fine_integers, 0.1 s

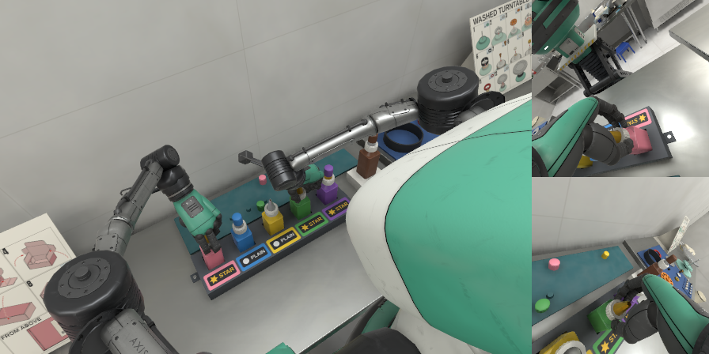R 480 -93 122, 0 -1 -100, 44 -90 0, 27, tips 11 27 124, 24 70 125, 6 67 124, -10 43 56, -22 42 51. L 482 179 123, -1 -1 -100, 98 21 -1, 22, tips 20 -29 124, 24 -63 125, 6 -68 125, -10 -43 56, -22 -42 51. Base. Camera 45 194 776, 61 -27 -74, -50 -86 -10
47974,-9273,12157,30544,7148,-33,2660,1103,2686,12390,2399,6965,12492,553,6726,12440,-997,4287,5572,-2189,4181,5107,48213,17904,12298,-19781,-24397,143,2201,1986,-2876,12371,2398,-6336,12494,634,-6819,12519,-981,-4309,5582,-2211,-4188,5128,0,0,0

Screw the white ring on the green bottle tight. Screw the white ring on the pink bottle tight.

48103,-9263,12100,30114,8949,-6,2923,1157,2482,12391,2400,7118,12488,553,6789,12452,-1012,4268,5571,-2141,4138,5147,48308,17702,12195,-19821,-24362,17,701,1184,-3328,12271,2287,-6269,12487,655,-6352,12371,-993,-4246,5603,-2165,-4147,5163,-3,0,-1
